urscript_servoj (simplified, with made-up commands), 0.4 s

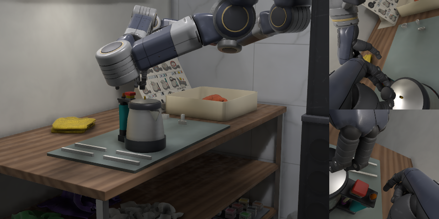R joints 21 75 -72 64 86 -67 -30, 596 -20 208, 0 0 -100, 40 91 0, 39, tips 15 10 125, 15 83 125, 6 43 74, -10 41 66, -21 39 60. L joints 35 70 -74 104 61 -75 19, 484 38 236, 1 0 -100, -72 69 -1, 20, tips 15 -30 124, 23 -65 126, 6 -65 125, -10 -42 56, -22 -42 50. Torso joints 673. Base. Camera -445 1311 456, 54 -82 -20, -83 -55 -1
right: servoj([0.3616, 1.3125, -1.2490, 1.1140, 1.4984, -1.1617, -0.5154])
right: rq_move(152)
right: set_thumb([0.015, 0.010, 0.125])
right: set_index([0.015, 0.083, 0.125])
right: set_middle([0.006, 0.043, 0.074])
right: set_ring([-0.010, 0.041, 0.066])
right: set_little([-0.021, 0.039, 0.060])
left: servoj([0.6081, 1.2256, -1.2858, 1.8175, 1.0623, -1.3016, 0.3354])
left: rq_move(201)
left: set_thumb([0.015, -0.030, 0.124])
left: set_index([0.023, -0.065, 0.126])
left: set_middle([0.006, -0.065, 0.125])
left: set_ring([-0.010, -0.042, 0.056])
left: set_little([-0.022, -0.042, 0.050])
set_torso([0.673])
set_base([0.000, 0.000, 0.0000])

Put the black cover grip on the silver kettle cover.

right: servoj([0.2793, 1.3110, -1.2261, 1.0101, 1.5484, -1.1938, -0.6791])
right: set_thumb([0.014, 0.010, 0.125])
right: set_index([0.015, 0.084, 0.125])
right: set_middle([0.006, 0.043, 0.073])
left: servoj([0.6125, 1.2118, -1.2977, 1.8399, 1.0505, -1.3056, 0.3500])
left: rq_move(241)
left: set_thumb([0.017, -0.049, 0.117])
left: set_index([0.022, -0.054, 0.122])
left: set_middle([0.005, -0.055, 0.121])
left: set_ring([-0.011, -0.043, 0.056])
set_base([0.000, 0.000, 0.0001])
